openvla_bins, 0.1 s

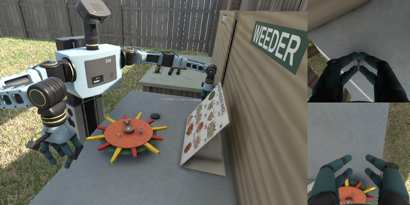R -275 173 562, -3 90 44, -97 -14 22, 30, tips 19 -23 131, 19 23 131, -19 23 131, -19 -23 131. L 374 -18 1305, -3 89 46, -58 36 -73, 0, tips 19 7 131, 19 -8 131, -19 -8 131, -19 8 131. Base. Camera 619, 3 -89 -46

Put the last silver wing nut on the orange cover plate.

128 128 128 128 128 128 67 128 128 128 128 128 128 128 128 128 128 128 128 114 128 115 128 128 128 0 128 126 127 128 131 126 128 131 126 128 125 126 128 128 128
